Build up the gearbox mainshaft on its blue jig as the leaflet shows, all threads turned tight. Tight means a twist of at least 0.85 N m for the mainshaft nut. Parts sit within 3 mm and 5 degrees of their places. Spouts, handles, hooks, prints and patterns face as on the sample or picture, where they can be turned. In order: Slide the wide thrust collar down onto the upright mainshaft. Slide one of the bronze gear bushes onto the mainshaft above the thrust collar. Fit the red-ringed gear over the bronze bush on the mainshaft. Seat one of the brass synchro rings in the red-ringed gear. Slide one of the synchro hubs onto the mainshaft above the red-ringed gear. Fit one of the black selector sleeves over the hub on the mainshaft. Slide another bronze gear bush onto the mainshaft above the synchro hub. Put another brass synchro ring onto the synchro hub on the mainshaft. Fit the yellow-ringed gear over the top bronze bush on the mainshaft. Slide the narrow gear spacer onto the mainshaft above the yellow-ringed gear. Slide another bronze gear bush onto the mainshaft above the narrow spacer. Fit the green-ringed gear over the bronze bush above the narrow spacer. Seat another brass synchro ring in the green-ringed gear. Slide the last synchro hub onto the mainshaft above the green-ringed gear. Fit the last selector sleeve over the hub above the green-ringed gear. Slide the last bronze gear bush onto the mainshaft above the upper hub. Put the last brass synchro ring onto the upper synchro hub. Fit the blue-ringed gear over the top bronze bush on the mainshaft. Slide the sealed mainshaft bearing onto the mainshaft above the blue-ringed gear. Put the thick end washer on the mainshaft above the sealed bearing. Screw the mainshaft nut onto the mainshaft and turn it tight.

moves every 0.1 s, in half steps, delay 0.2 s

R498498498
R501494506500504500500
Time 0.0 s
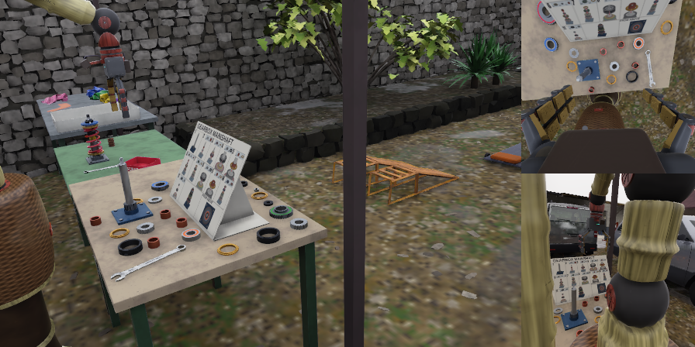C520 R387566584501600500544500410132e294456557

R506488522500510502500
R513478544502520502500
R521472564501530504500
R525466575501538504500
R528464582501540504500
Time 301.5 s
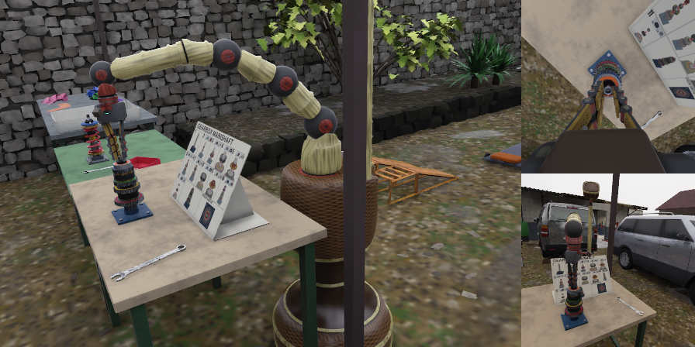C520 R368605608501600500597499476017e470531633

R502496502502604500500
R502496502502568502500
R502496502502528502500
hold
R502496500500500500500
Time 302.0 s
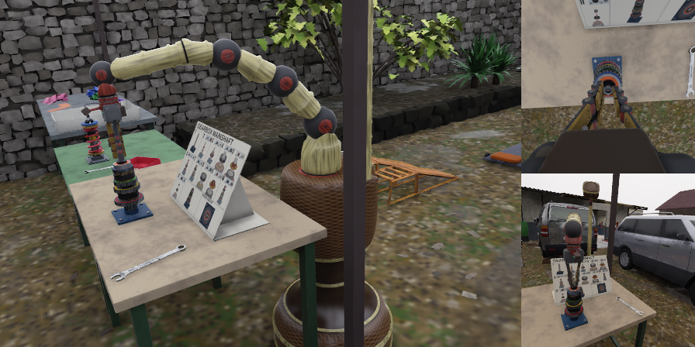C520 R368605609501600499545499411017e470531633

hold
hold
R502496500500500500511
hold
hold
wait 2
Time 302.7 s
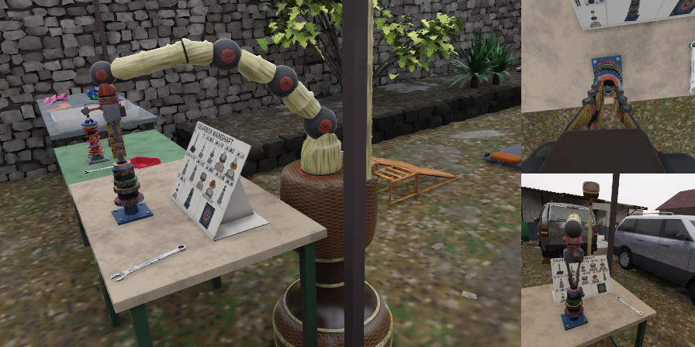C520 R368605609501600500543499410017e470531633

hold
R504496501500476502500
R504496501500432502500
R504496501500398500500
R504498499500384500500
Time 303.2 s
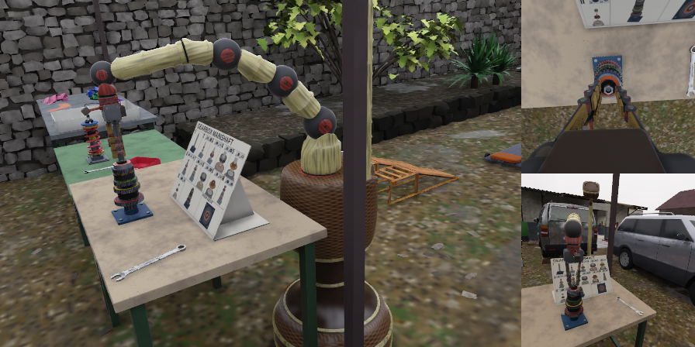C520 R368605609500600500547499412029e470530634

R504498499500382500500
R504496501498382500500
R504494501498382500500
R504496501498382500500
R504498501500382500500
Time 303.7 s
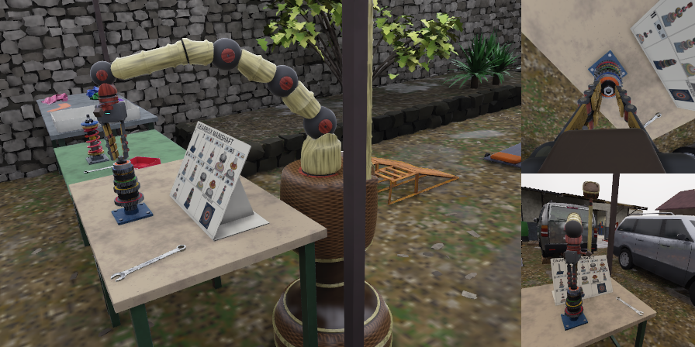C520 R368605609500600500600500499029e471530633

R504498501500384500500
R502496500498384502500
R502496498498382500500
R502496500500382500500
R502498500500382500500
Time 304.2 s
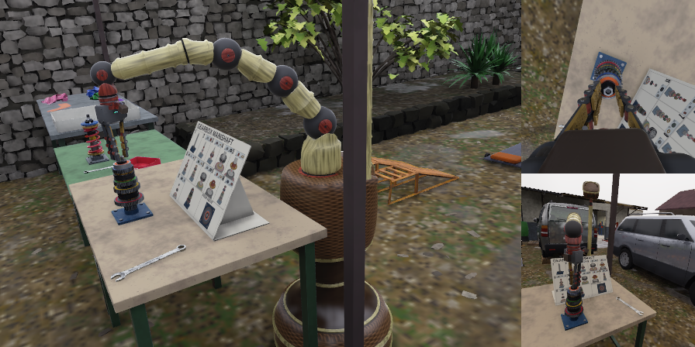C520 R368605609500600499553501585029e471530634

R502496500498384500500
R504496501498384500500
R504496499500382502500
R502496498500382502500
R502496498500382500500
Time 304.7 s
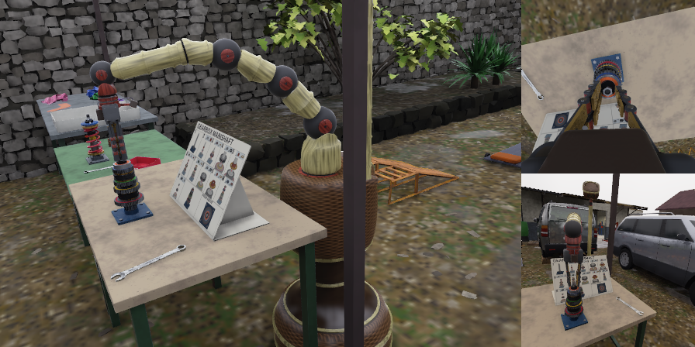C520 R368605609501600500464501593029e470530634

R502496500498384500500
R502498498498382500500
R504496501498382500500
R504496499500382502500
R504496499500384502500
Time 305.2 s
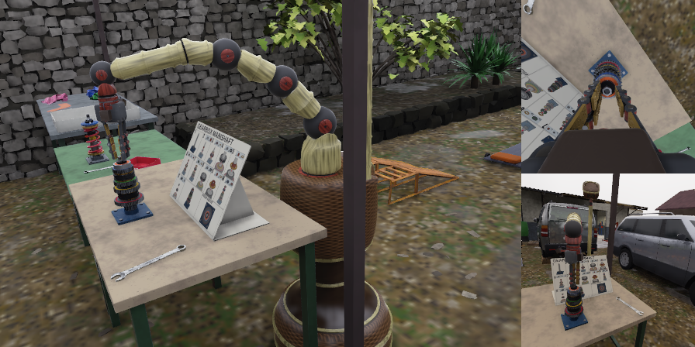C520 R368605609500600499400500506029e470530634

R504496499500384502500
R504496499500382500500
R502496500498382500471
R502496498498382500500
R504498501500408500500
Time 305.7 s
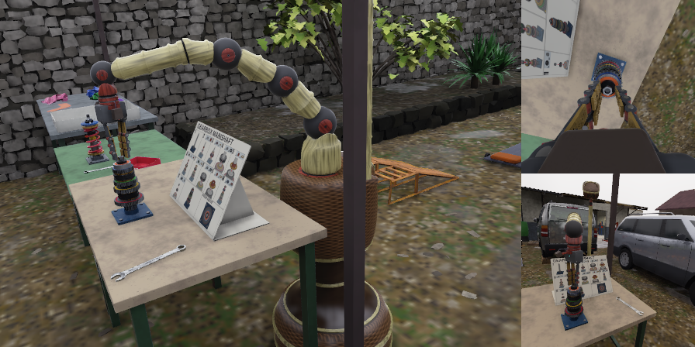C520 R368605609500600500443500418029e471530633

R504498499500452500500
R504496501500486500500
hold
hold
R502496500500546502500
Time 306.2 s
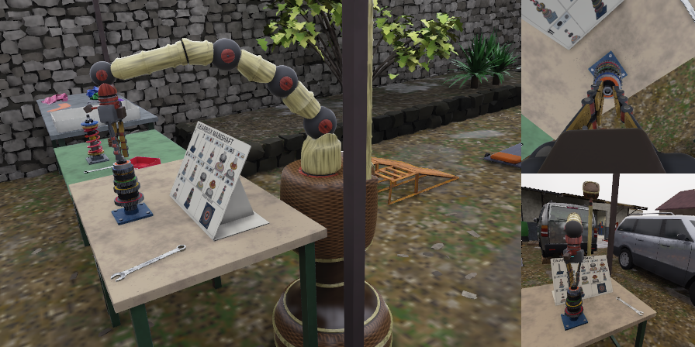C520 R368605609501600500492500400019e470530633

R502496500500592502500
R502496500502616500500
R502496500502616500500
R502496500502618500500
R502496500500618500500
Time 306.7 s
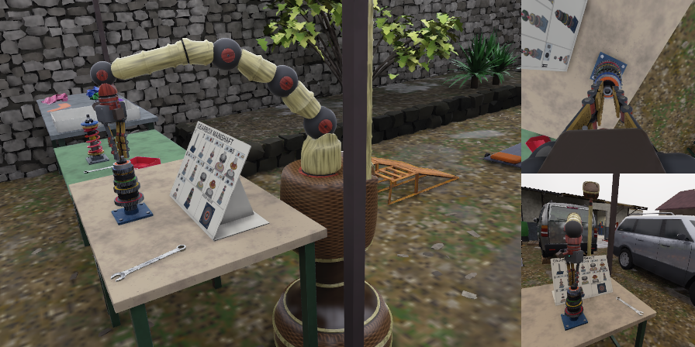C520 R368605609500600500436500423018e471530633

R502496500500618500500
R502496500502616500500
R502496500502616500500
R502496500500618500500
R502496500500618500500
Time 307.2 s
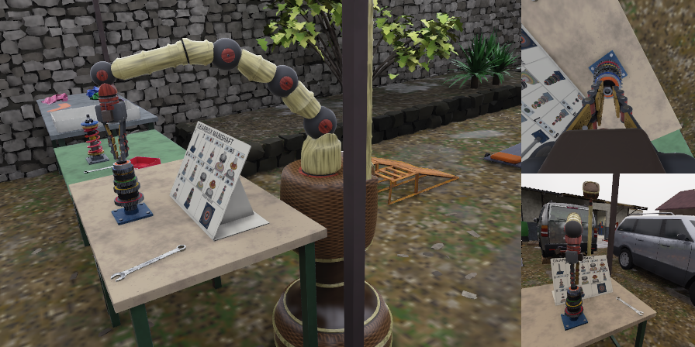C520 R368605609500600500401500514018e471530633

R502496498500618500500
R502496498502618500500
R502496498502618502500
R502496498502618502500
R502496498500618502500
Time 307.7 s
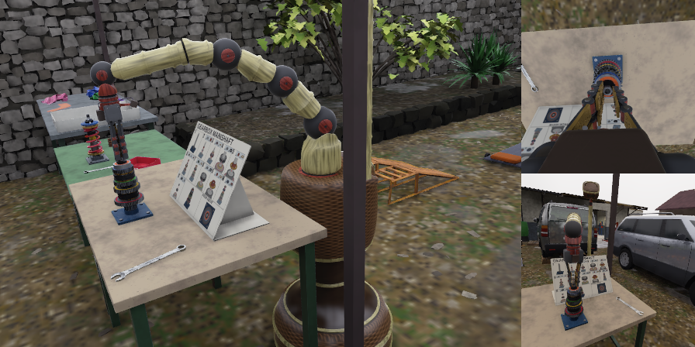C520 R368605609501600500462500592018e470530633

R502496498500616500500
R502496498502616500500
R502496498502618500500
R502496498502618502500
R500496498502618502500
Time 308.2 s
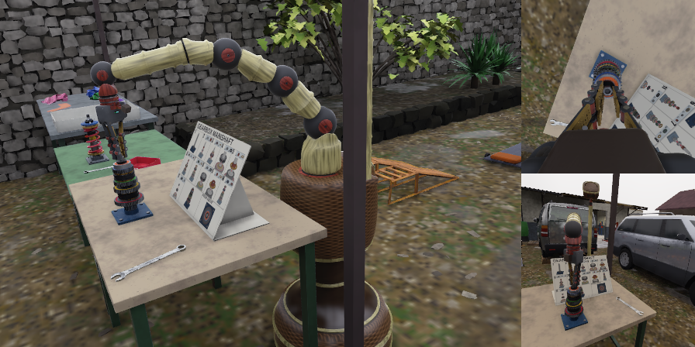C520 R369606609501600500559500581018e471530634

R500496498502618500500
R500496498500618500500
R500496498500616502500
R500496498502616502500
R500496498502618500500
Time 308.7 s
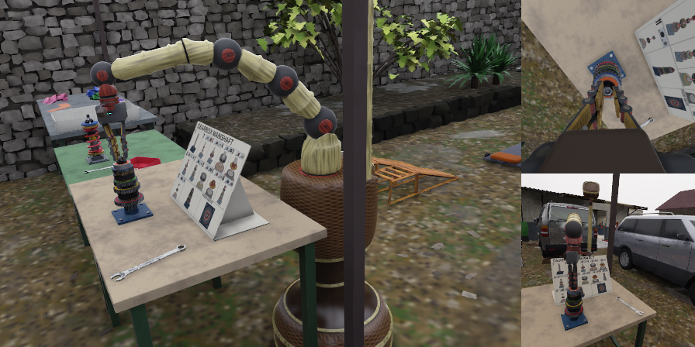C520 R369606609501600500600499491018e471530633

R500496500502618500500
R500496500502610502500
R500496500500572502500
R500496500500530502500
hold
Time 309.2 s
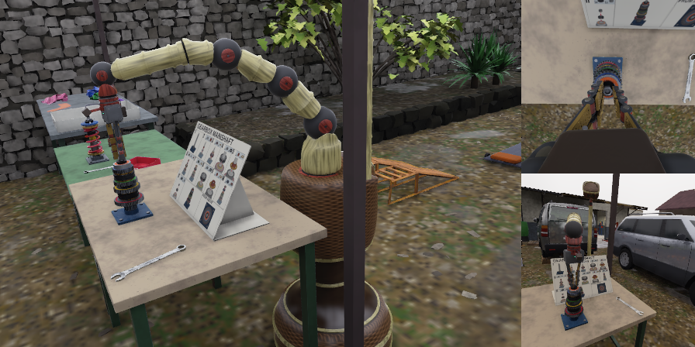C520 R369606609501600500547500412018e470530633

hold
R502494500500498502511
hold
hold
hold
hold
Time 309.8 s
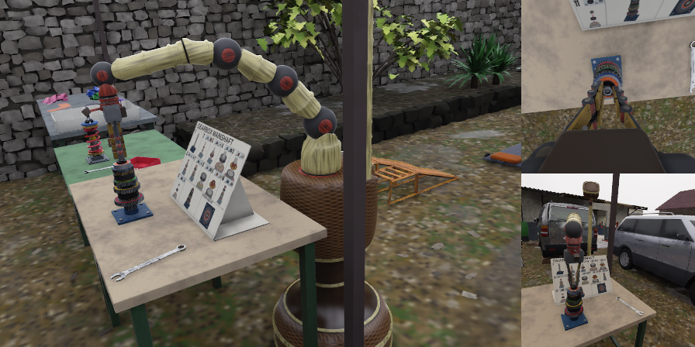C520 R369606609500600499542499409018e471530633

R502496500500500500500
hold
hold
R504496499500492500500
R504496501500454500500
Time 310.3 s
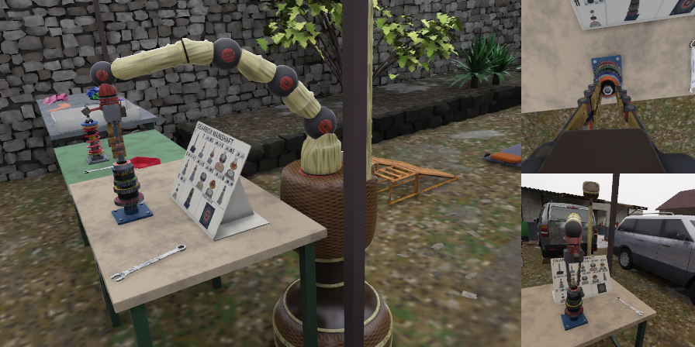C520 R368605609500600499542499409029e471530633

R502496500500412502500
R502498500500388502500
R504498499500382500500
R504496499500382500500
R502496500498382500500
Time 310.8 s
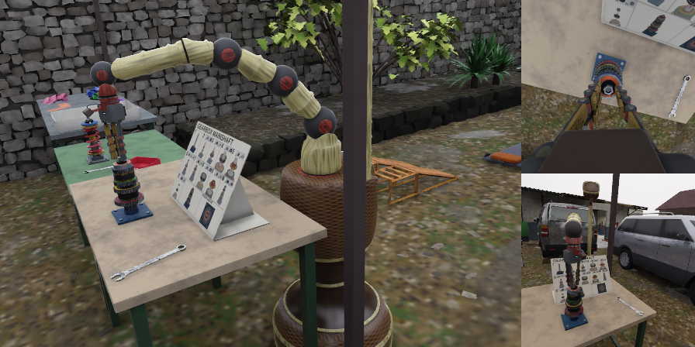C520 R368605609500600500581500441029e471530633

R502496500498384500500
R504498501500384500500
R504496501500382500500
R504496499498382500500
R502496500498382500500
